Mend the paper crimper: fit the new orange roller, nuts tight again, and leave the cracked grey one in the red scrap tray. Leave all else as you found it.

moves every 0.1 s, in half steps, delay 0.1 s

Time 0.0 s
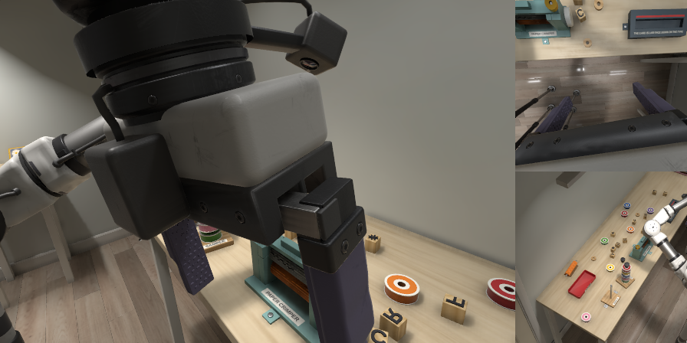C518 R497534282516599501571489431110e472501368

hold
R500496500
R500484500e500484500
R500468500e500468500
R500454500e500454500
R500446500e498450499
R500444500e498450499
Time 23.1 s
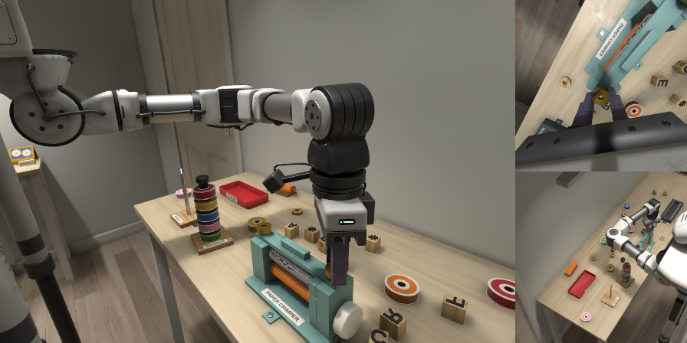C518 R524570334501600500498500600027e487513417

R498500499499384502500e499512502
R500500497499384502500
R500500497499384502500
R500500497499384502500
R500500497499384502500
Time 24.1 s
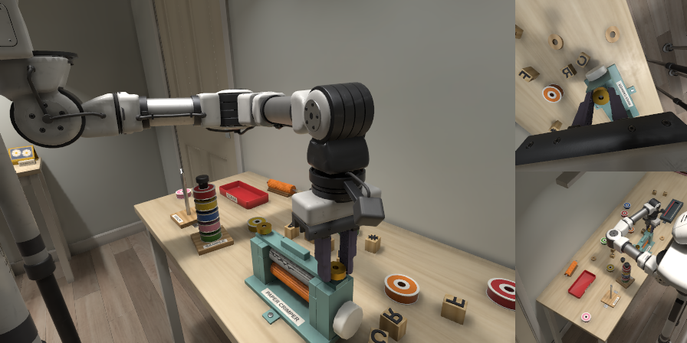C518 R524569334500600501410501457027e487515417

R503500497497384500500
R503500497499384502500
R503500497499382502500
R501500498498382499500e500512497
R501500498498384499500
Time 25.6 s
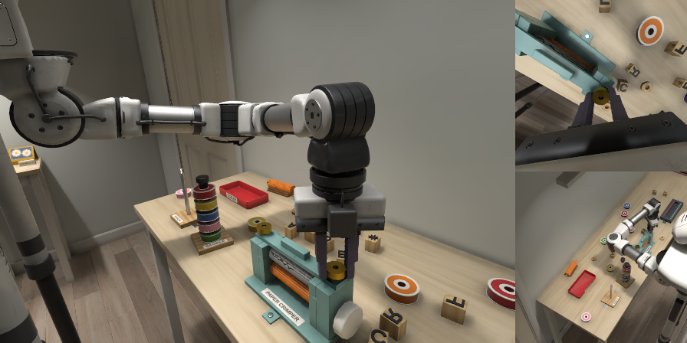C518 R524569333500600500600500493027e487522416

hold
hold
hold
hold
hold
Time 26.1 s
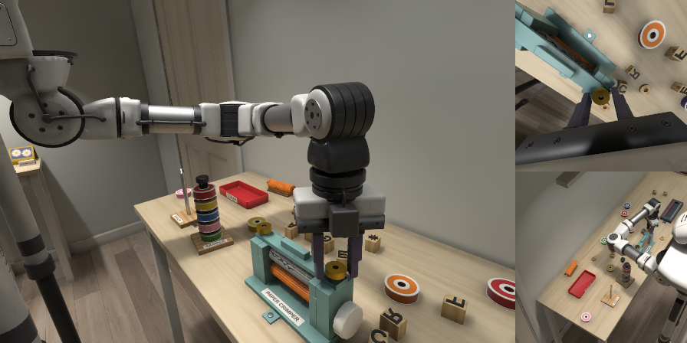C518 R524569333500600500600500497037e487522416

hold
R500500500500544500500
R500500500500588500500
R500500500500614500500e500490503
R500500500498616499500
R502498501498616499500
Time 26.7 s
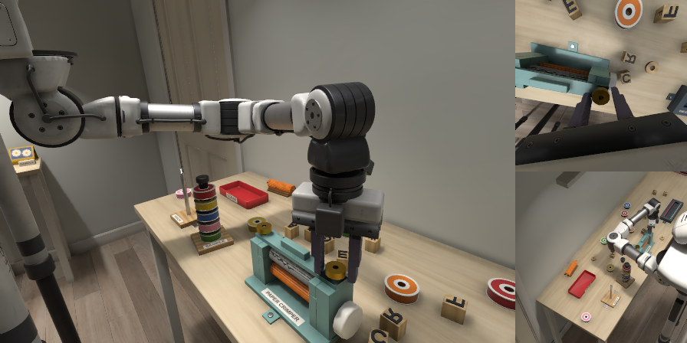C518 R524569333500600500582500443037e487521416

R502498501500616500500
R500500500500616500500e501494498
R498502499500616500500
R500500500498616499500
R500500500498616499500
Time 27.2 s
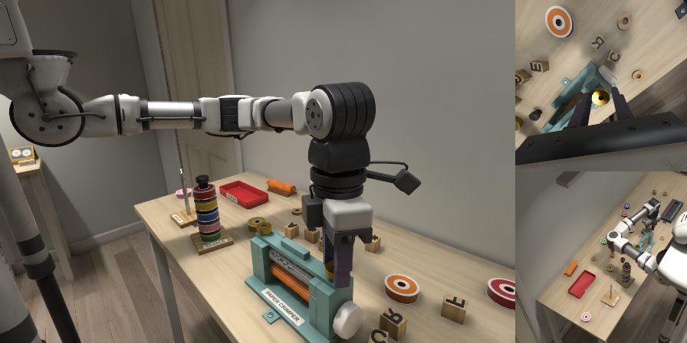C518 R524569333500600500497500400037e487519416

R500500500498616499500
R501500498500618500500e501494498
R500500500501618498500
R498500499500616500500
R500500500498616499500
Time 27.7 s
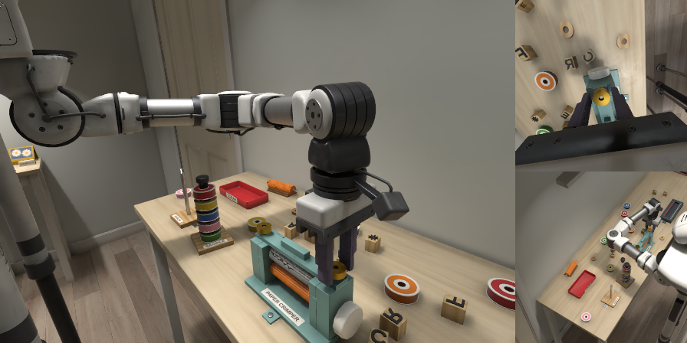C518 R524569333500600500414500449037e487516416

R500500500500616500500e500500500
R500500500500616500500
R500500500500616500500
R500498500498616499500
R500498500498616499500
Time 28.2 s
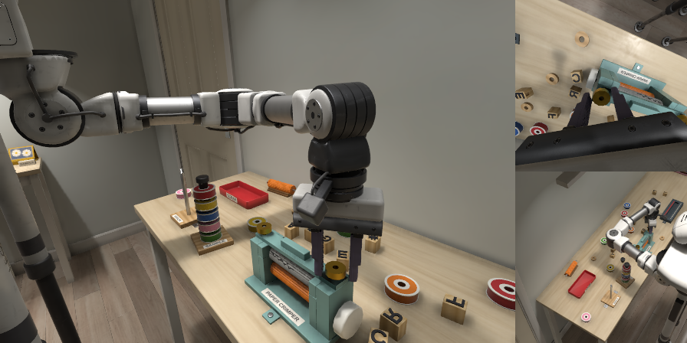C518 R524569333500600500410500545037e487515417

R500500500500616500500
R500502500501616498500
R500500500500616500500e500500500
R500500500500616500500
R500500500500616500500
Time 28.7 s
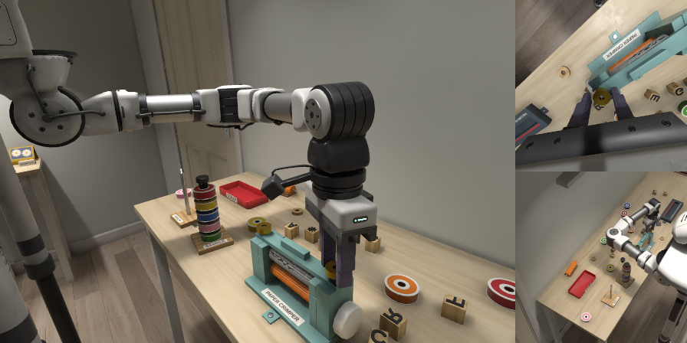C518 R524569333500600500489500599037e487513417

R500500500498616499500
R500500500498616499500
R500500500500608500463e500500500
R500500500501564498500
R501500498500510500500
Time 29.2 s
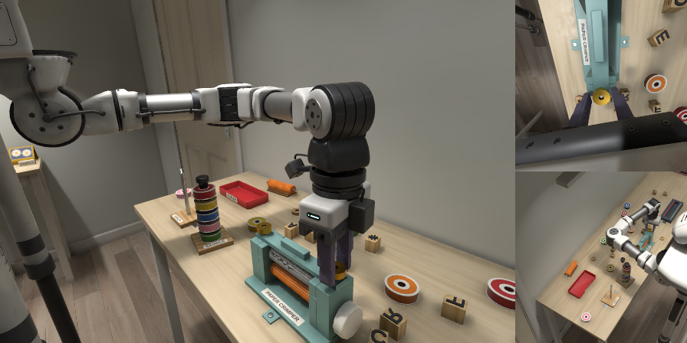C518 R524569333500600500575500567037e487512417

R500500500500450500500
R500500500500410500500
R500500500500388500500
R498500499500384500500
R498500499499384502500e499510502
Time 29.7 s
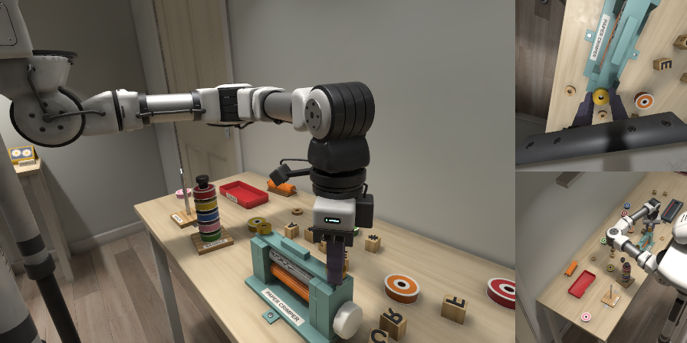C518 R524569333500600500526500597027e487512417

R498500499499384502500
R498500499499384502500
R498500499499384502500
R500498497499386502500
R500498497499386502500e501512496
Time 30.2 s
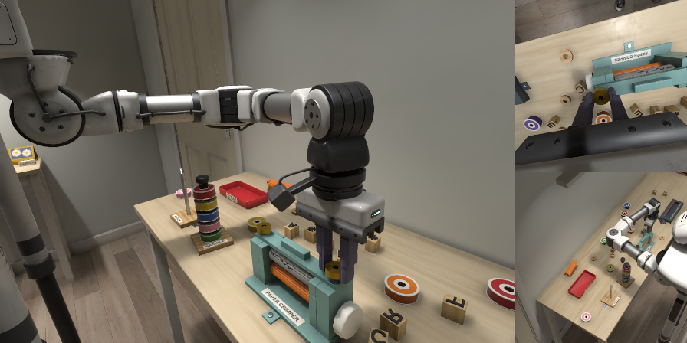C518 R524569334501600500433500574027e487513417

R500498497499384502500
R500498497499384502500
R500498497499384502500
R500498497499384502500
R500498497499384502500
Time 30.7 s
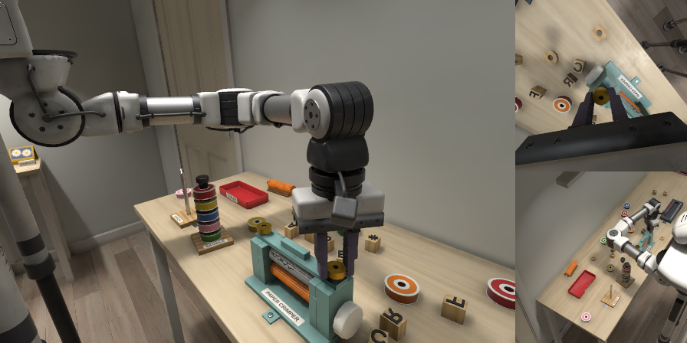C518 R524569334501600501401501485027e487515417

R500498497499384502500e500514497
R501498496499384502500
R503498497497384500500
R503498497497384500500
R501498498497384500500
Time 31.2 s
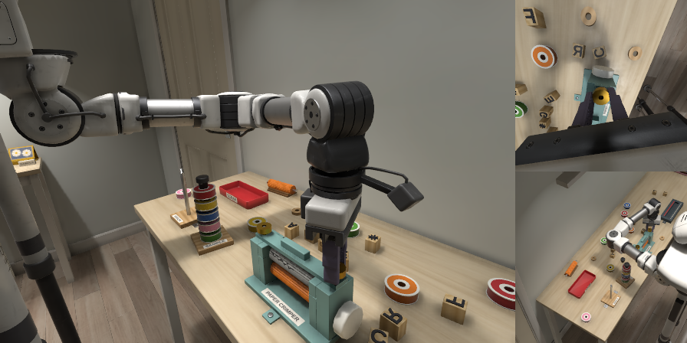C518 R524569334500600501459501409027e487517416

R501498498497384500500
R501498498499384502500
R501498498499384502500e498518499
R501498498498384499500
R503498500500384500500
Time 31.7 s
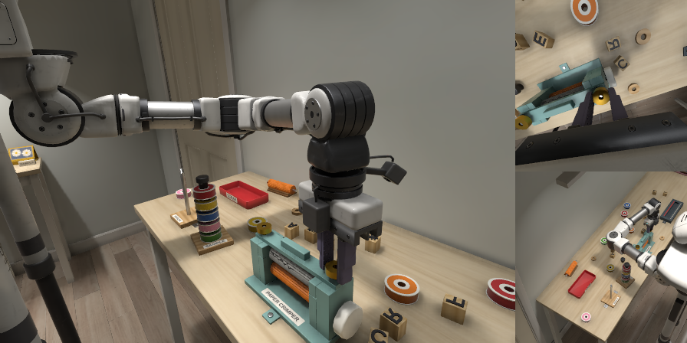C518 R524569333500600501554501416027e487519416

R503498500500388500500
R503498500500400500500
R502498501500416500500
R502498501500440500500
R502498501500462500510
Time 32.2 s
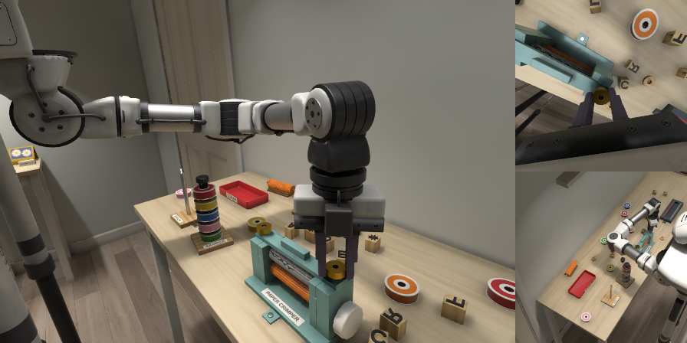C518 R524569333500600500599500484027e487521416

R500498500500482500500
hold
R500500500500498500500
R500500500
hold
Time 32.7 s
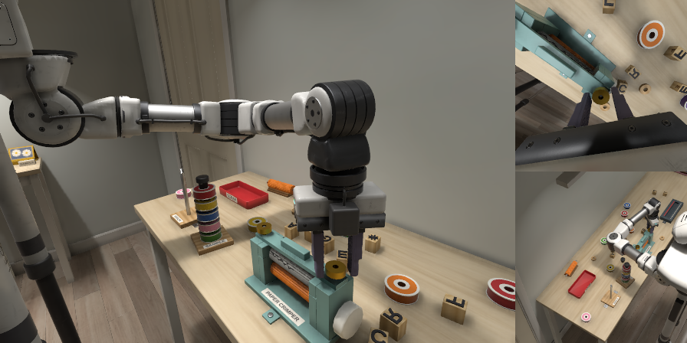C518 R524569333500600500600500497037e487521416

hold
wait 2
R500500500500546500500
R500500500498590499500e499496504
R500500500498616499500
R500500500500616500500
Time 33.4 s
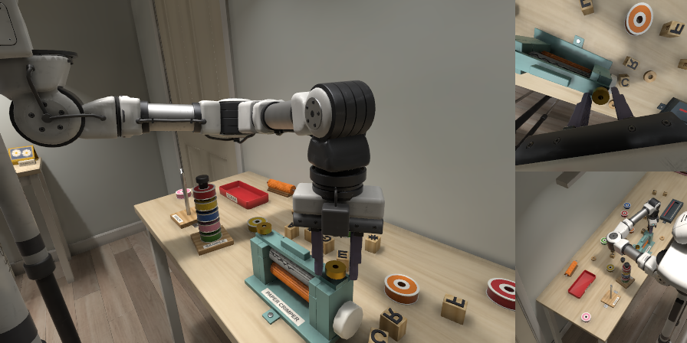C518 R524569333500600500591500460037e487521416

R500500500500616500500
R500500500500616500500e501494498
R500500500498618499500
R500500500498618499500
R500500500498618499500
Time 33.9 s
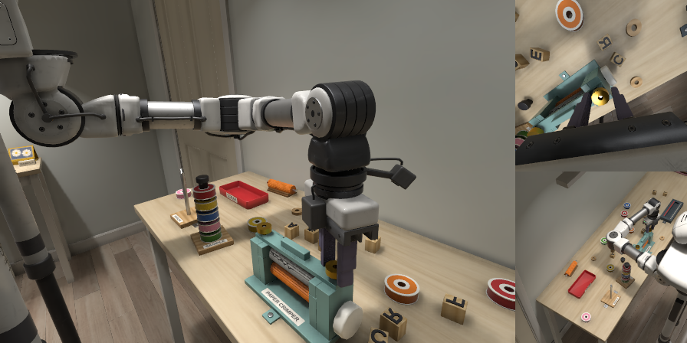C518 R524569333500600500515500401037e487519416

R500500500501616498500
R500500500501616498500
R500500500500618500500e500500500
R500500500500618500500
R500500500500618500500
